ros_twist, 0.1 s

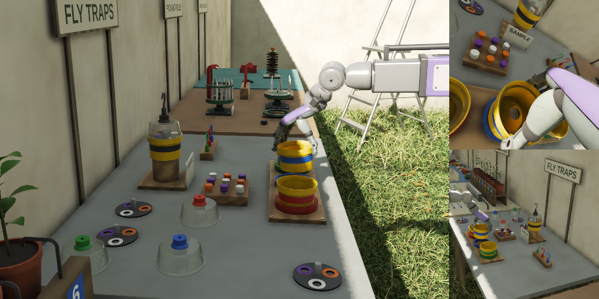R 681 -186 125, -8 6 -99, 86 -50 -10, 93, tips 15 -12 121, 22 106 118, 4 100 123, -12 96 120, -28 96 101. Base. Camera 833 1066 521, 3 -95 -30, -100 -4 0

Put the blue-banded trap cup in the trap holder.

twist: {linear: {x: -0.006, y: -0.004, z: -0.042}, angular: {x: 0.04, y: 0.09, z: -0.06}}
gripper: {position: 0.085}
thumb: {thumb_x: 0.000, thumb_y: 0.000, thumb_z: 0.000}
index: {index_x: 0.000, index_y: 0.000, index_z: 0.000}
middle: {middle_x: 0.000, middle_y: 0.000, middle_z: 0.000}
ring: {ring_x: -0.004, ring_y: -0.016, ring_z: -0.002}
little: {little_x: 0.000, little_y: 0.000, little_z: 0.000}
cmd_vel: {linear: {x: 0.000, y: 0.000}, angular: {z: 0.00}}
